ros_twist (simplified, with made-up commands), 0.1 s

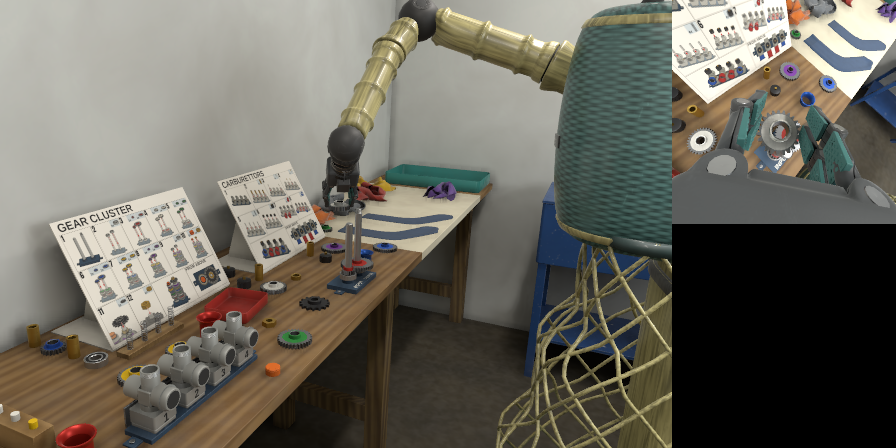R 729 -85 254, 22 -66 -72, -95 -32 0, 53. Base. Camera 392 1340 601, 23 -93 -28, -97 -24 2

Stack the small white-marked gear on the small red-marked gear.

twist: {linear: {x: -0.015, y: 0.015, z: -0.013}, angular: {x: 0.00, y: 0.00, z: 0.00}}
gripper: {position: 0.044}
cmd_vel: {linear: {x: 0.000, y: 0.000}, angular: {z: 0.00}}
